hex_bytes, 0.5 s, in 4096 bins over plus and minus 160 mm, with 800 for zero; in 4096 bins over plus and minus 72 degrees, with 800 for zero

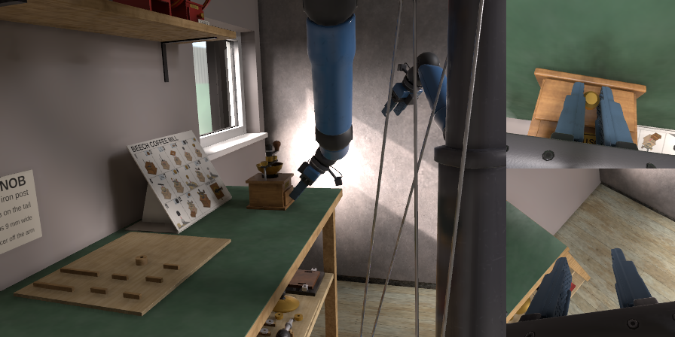R 494 119 1637, -32 71 63, 89 0 45, 46. L 124 381 1523, -60 77 20, -33 -1 -94, 17. Base. Camera 1219, -1 18 98, 100 6 0

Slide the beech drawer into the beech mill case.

8008008008008008008247F6806809800800800A4F800800800
